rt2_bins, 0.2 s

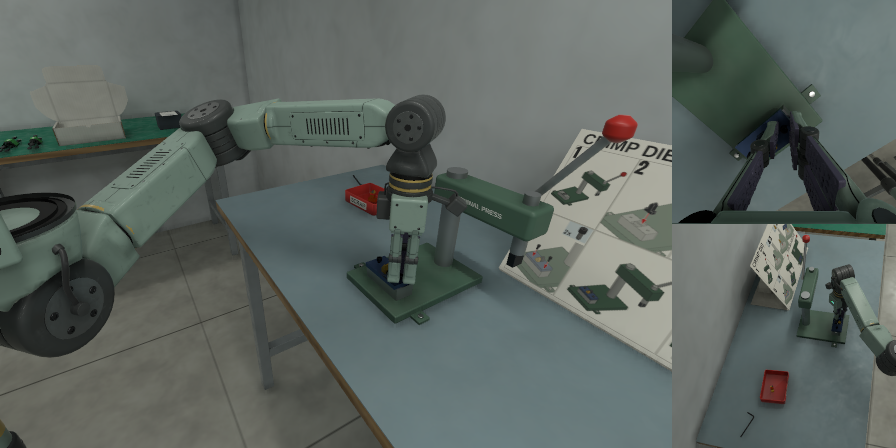R 655 -230 68, 0 0 -100, -86 -51 0, 14. Base. Camera 211 -467 416, 67 58 -47, 65 -76 -1

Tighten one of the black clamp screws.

0 127 129 128 128 127 212 225 128 128 128
